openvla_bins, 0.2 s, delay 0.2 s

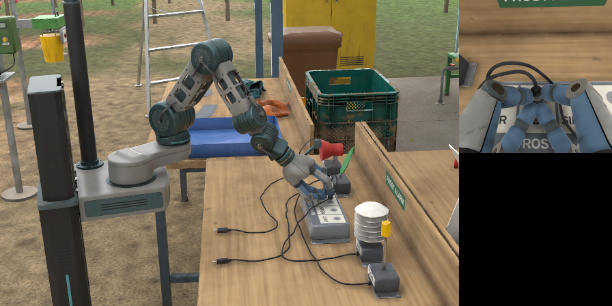R 290 123 1933, 72 65 26, -48 73 -49, 7, tips 0 -16 155, 22 0 158, 0 11 152, -8 0 152. Base. Camera 847, -4 -94 -33

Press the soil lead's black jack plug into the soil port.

128 130 129 128 128 128 0 128 128 128 128 128 128 128 128 128 128 128 128 128 128 128
